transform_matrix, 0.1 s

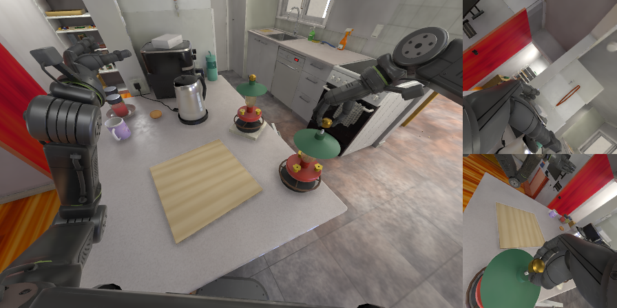R 525 -255 1216, 0 1 -100, 20 98 1, 22, tips 13 21 104, 20 55 105, 5 56 105, -9 35 47, -18 35 43. L 518 286 1395, 91 -37 17, -36 -93 -12, 81, tips 13 10 103, 18 -89 104, 3 -89 105, -11 -90 102, -24 -88 86. Base. Camera 140 -3 1485, 67 4 -74, 6 -100 -1
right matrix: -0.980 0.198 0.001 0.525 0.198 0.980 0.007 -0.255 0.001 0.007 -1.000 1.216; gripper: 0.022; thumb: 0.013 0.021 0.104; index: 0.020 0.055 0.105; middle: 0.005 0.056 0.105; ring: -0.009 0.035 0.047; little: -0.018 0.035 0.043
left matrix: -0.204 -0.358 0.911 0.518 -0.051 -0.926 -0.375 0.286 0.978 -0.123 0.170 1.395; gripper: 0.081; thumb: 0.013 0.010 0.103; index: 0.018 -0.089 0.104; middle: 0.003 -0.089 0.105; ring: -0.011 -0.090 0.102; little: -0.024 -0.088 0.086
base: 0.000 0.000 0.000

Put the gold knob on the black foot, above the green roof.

right matrix: -0.980 0.199 0.001 0.524 0.199 0.980 0.007 -0.256 0.000 0.007 -1.000 1.210; gripper: 0.007; thumb: 0.013 0.037 0.100; index: 0.019 0.049 0.103; middle: 0.005 0.047 0.102; ring: -0.009 0.036 0.047; little: -0.018 0.035 0.042
left matrix: -0.204 -0.358 0.911 0.517 -0.051 -0.926 -0.375 0.286 0.978 -0.123 0.170 1.396
